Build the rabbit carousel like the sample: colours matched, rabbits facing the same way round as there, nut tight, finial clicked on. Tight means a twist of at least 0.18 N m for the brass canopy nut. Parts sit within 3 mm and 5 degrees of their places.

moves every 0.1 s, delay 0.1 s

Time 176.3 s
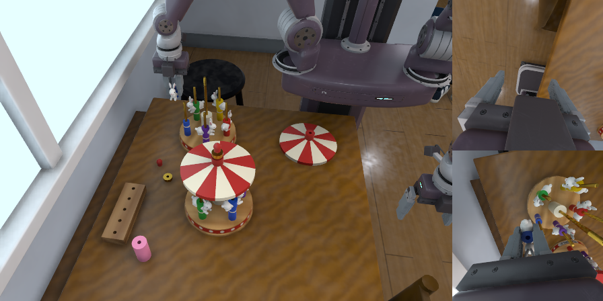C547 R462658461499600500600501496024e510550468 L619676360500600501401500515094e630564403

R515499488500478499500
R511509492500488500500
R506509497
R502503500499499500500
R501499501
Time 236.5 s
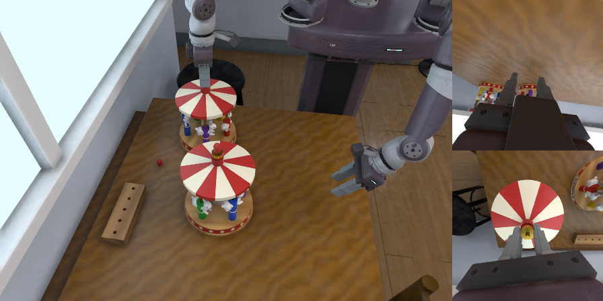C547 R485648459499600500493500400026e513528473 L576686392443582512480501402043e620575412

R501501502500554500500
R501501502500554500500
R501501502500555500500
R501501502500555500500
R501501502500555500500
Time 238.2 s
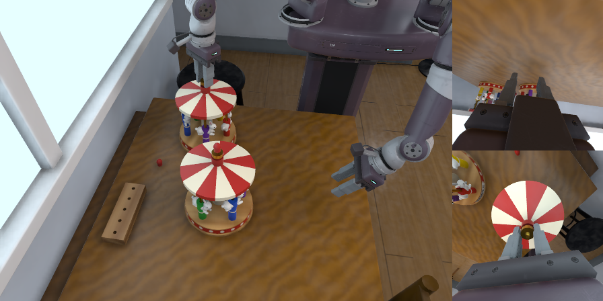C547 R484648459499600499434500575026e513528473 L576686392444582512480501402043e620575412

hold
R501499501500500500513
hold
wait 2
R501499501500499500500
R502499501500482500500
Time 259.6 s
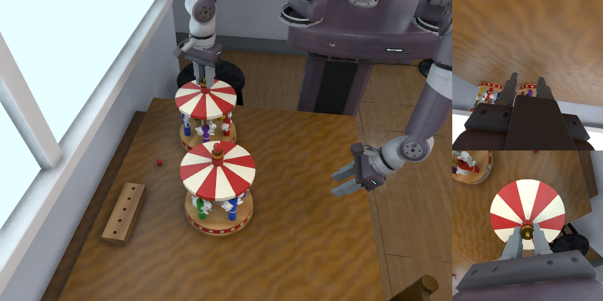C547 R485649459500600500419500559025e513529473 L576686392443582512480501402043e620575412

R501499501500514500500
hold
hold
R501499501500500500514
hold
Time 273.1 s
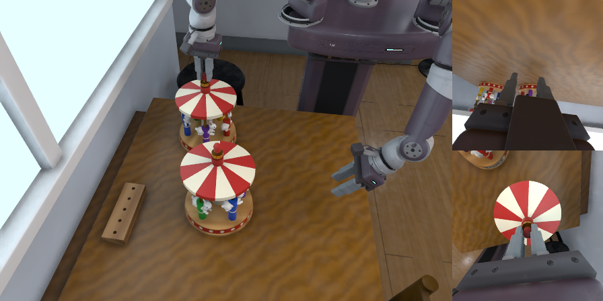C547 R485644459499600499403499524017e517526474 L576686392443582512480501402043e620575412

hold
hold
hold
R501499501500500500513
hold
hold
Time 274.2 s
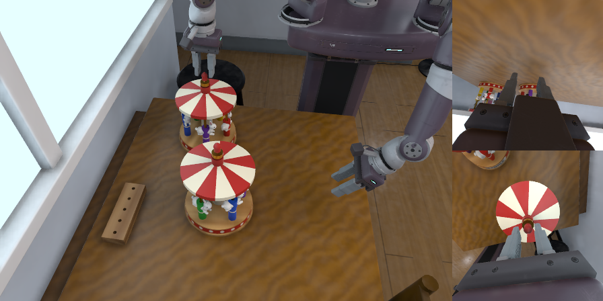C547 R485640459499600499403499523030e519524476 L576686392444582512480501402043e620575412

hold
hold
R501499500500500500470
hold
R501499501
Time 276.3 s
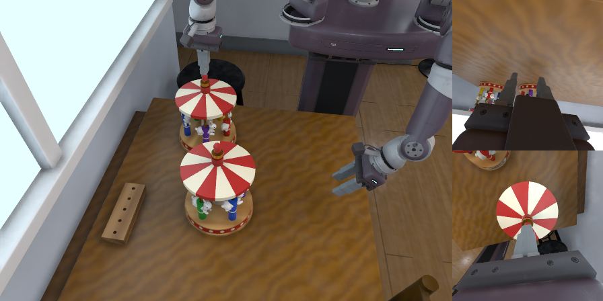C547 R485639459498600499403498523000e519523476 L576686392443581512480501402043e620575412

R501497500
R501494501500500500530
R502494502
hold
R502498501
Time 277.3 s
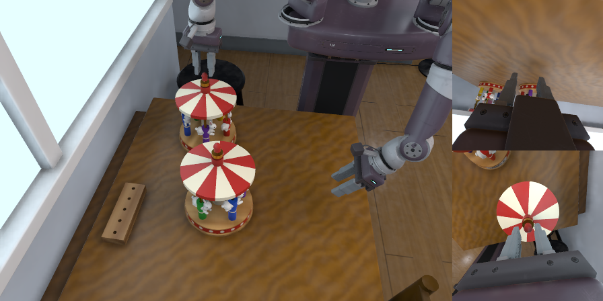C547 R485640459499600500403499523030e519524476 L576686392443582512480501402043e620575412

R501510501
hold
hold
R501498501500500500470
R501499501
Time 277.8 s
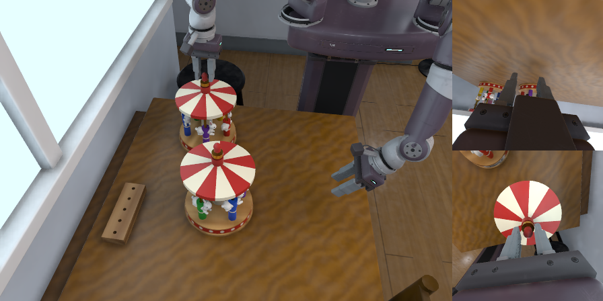C547 R485644459499600500403499523030e517526474 L576686392443582512480501402043e620575412

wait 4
R502499501
R502498501
hold
hold
hold
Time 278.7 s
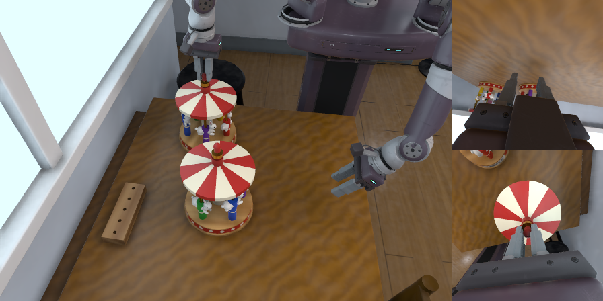C547 R485644459499600500403499523017e517526474 L576686392444582512480501402043e620575412

R502498501500500500513
hold
hold
hold
R500491500
R500476500
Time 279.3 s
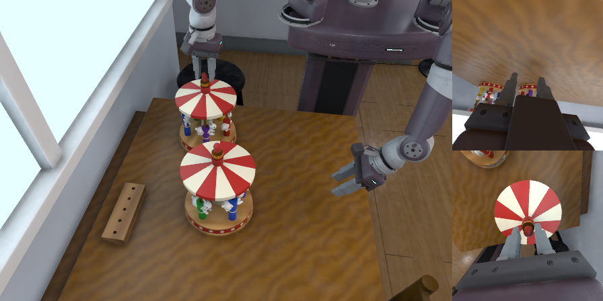C547 R485644459499600500403499523030e517526474 L576686392443582512480501402043e620575412

R506466498500498500500
R514464492500495500500
R525473482500489500540
R538486470500481500540
R548496463500475499540
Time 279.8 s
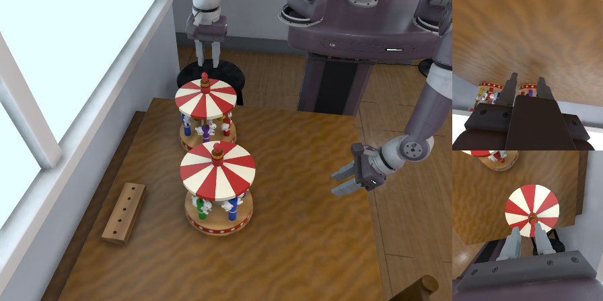C547 R490629455499600500401499515044e528518477 L576686392443582512480501402043e620575412

R552501460500473499523
R552503460499472499500
R552503461499472499500
R551503462499474499500
R549503464499477499500
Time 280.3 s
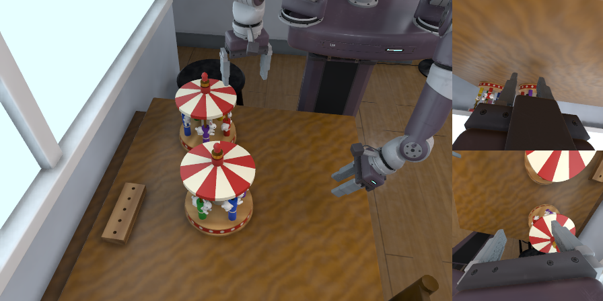C547 R515629435499600500405499468094e540517469 L576686392444582512480501402043e620575412

R539506471499484499500
R525510482499492499500
R513511492499497498500
hold
hold
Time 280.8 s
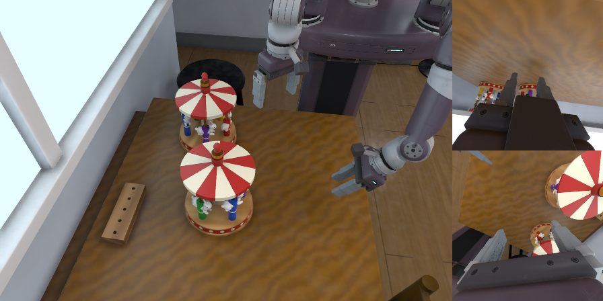C547 R532633422499600500416499446094e545520460 L576686392443582512480501402043e620575412

hold
hold
hold
hold
hold
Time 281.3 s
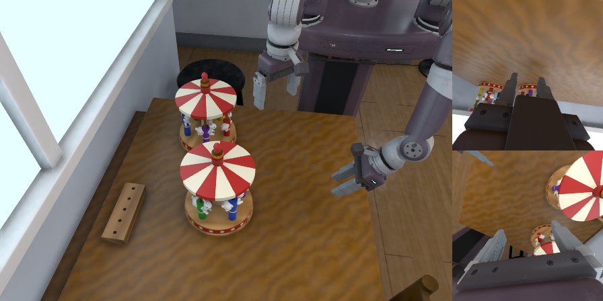C547 R532634422500600499416500446094e545520460 L576686392443582512480501402043e620575412

hold
hold
hold
hold
hold
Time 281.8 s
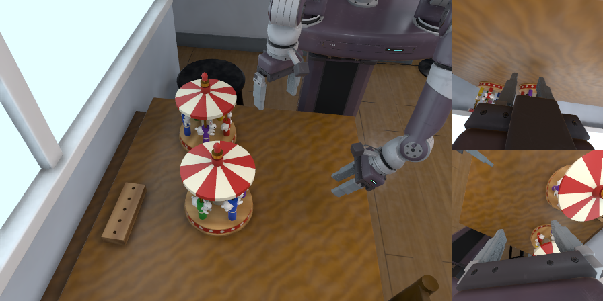C547 R532634422500600499416500446094e545520460 L576686392443582512480501402043e620575412

done
